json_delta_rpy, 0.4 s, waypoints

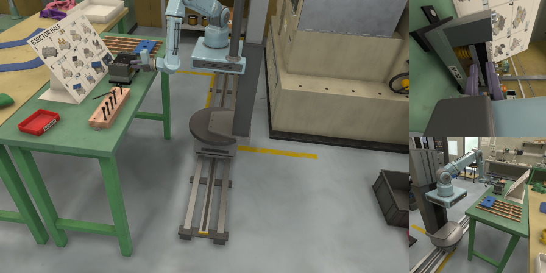R 423 474 893, 99 1 -15, 15 0 99, 14. Base. Camera -98 1825 1597, 8 -77 -63, -99 -14 4

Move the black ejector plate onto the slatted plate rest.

{"arm": {"position": {"x": 16.0, "y": -0.1, "z": 4.1}, "rotation": {"roll": 0.0, "pitch": 0.6, "yaw": 0.0}, "grip": 0.20}}
